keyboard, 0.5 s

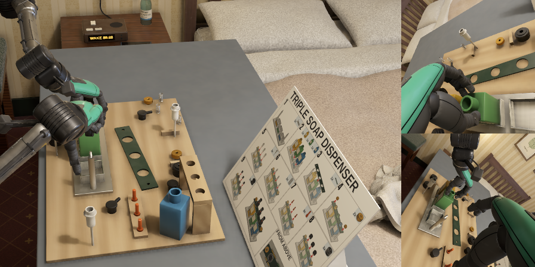R -208 663 916, 8 96 28, -5 -28 96, 96, tips 15 -12 123, 23 106 124, 6 106 125, -10 40 66, -21 39 60. L -238 776 1165, 1 100 3, -76 3 -65, 31, tips 15 -23 124, 24 -70 125, 6 -70 125, -10 -41 65, -22 -39 59. Base. Camera 902, 2 56 82, 100 -4 0

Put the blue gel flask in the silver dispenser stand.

R> d18 f8 k2 e16 j2 x36 thumb 0 22 1 index 0 -26 1 middle 0 -22 0 L> a5 r41 w12 i1 e5 ring 0 1 1
